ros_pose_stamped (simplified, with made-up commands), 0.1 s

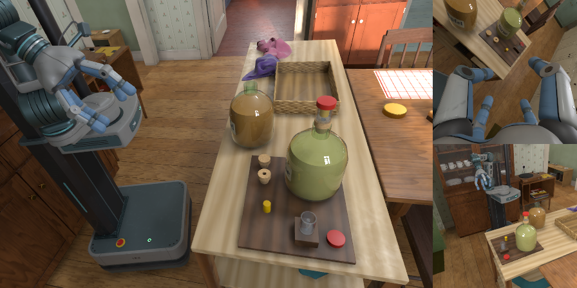R 286 -348 407, 61 -11 -78, -21 -98 -2, 90, tips 0 -45 158, 75 0 161, 0 64 163, -53 0 165. Base. Camera 545 -850 705, -6 75 -66, 99 -3 -12
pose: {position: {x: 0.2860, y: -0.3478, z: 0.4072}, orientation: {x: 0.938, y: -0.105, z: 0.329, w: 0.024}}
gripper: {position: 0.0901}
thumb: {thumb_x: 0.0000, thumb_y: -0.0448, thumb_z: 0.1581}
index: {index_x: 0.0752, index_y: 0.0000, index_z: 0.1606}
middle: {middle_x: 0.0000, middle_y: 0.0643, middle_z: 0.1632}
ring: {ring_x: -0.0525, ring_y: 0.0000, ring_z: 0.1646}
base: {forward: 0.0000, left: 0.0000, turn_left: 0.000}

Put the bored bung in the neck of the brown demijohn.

gripper: {position: 0.0790}
thumb: {thumb_x: 0.0000, thumb_y: -0.0431, thumb_z: 0.1574}
index: {index_x: 0.0652, index_y: 0.0000, index_z: 0.1596}
middle: {middle_x: 0.0000, middle_y: 0.0543, middle_z: 0.1612}
ring: {ring_x: -0.0255, ring_y: 0.0000, ring_z: 0.1596}
